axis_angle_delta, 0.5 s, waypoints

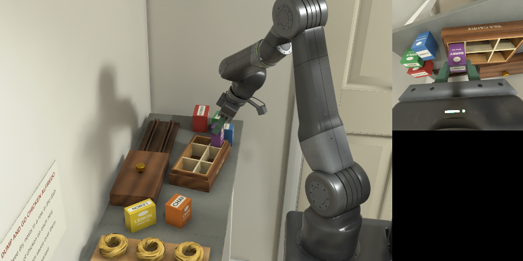R 401 -394 119, 43 -8 -90, 17 98 0, 39. Base. Camera 236 1139 1051, 13 -84 -52, -99 -16 0

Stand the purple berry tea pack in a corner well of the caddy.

position: 0.0 0.0 -4.1; rotation: -0.77 -0.64 -0.02 0.1; gripper: 3.5
base: 0.0 0.0 0.0
